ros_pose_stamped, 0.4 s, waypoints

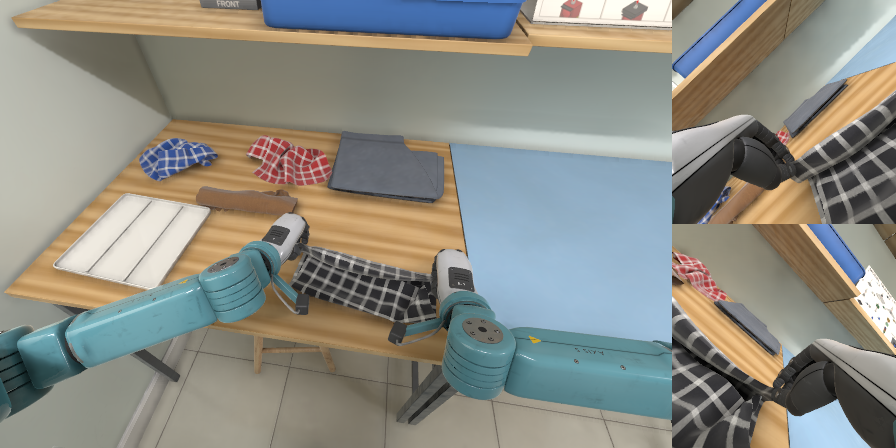R 470 -130 851, 43 -4 -90, 90 -9 43, 0, tips 15 41 123, 21 56 125, 4 55 124. L 507 137 852, 44 -5 -90, -89 11 -44, 0, tips 15 -43 123, 20 -57 125, 4 -54 124. Base. Head 9 49. Camera 156 12 1332, 65 10 -75, 15 -99 0
right_pose: {position: {x: 0.4701, y: -0.1295, z: 0.8510}, orientation: {x: 0.724, y: 0.653, z: 0.148, w: 0.164}}
right_gripper: {position: 0.0000}
right_thumb: {thumb_x: 0.0154, thumb_y: 0.0410, thumb_z: 0.1225}
right_index: {index_x: 0.0207, index_y: 0.0556, index_z: 0.1251}
right_middle: {middle_x: 0.0045, middle_y: 0.0550, middle_z: 0.1238}
left_pose: {position: {x: 0.5073, y: 0.1368, z: 0.8522}, orientation: {x: -0.646, y: 0.730, z: -0.168, w: 0.150}}
left_gripper: {position: 0.0000}
left_thumb: {thumb_x: 0.0154, thumb_y: -0.0429, thumb_z: 0.1226}
left_index: {index_x: 0.0200, index_y: -0.0565, index_z: 0.1252}
left_middle: {middle_x: 0.0042, middle_y: -0.0540, middle_z: 0.1238}
base: {forward: 0.0000, left: 0.0000, turn_left: 0.000}
head: {pan: 0.151, tilt: 0.851}

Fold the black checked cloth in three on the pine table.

right_pose: {position: {x: 0.4549, y: -0.1280, z: 0.8337}, orientation: {x: 0.716, y: 0.643, z: 0.183, w: 0.203}}
right_thumb: {thumb_x: 0.0171, thumb_y: 0.0542, thumb_z: 0.1172}
right_index: {index_x: 0.0199, index_y: 0.0439, index_z: 0.1207}
right_middle: {middle_x: 0.0045, middle_y: 0.0510, middle_z: 0.1228}
left_pose: {position: {x: 0.4941, y: 0.1393, z: 0.8348}, orientation: {x: -0.637, y: 0.719, z: -0.207, w: 0.185}}
left_thumb: {thumb_x: 0.0173, thumb_y: -0.0570, thumb_z: 0.1166}
left_index: {index_x: 0.0205, index_y: -0.0452, index_z: 0.1207}
left_middle: {middle_x: 0.0045, middle_y: -0.0512, middle_z: 0.1223}
base: {forward: 0.0000, left: -0.0001, turn_left: 0.000}
